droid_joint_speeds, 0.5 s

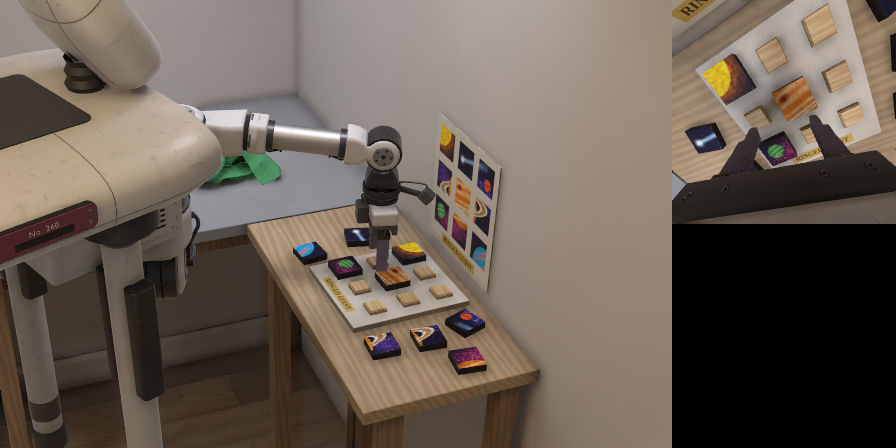R joints -53 96 94 98 85 85 -10, 763 37 63, 0 1 -100, -58 -82 -1, 69. Torso joints 602. Camera -448 -1127 1126, 59 62 -51, 73 -68 2

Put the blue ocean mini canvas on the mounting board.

[-0.44, -0.04, -0.01, 0.03, 0.03, 0.02, 2.14, 0.37, 0.000]
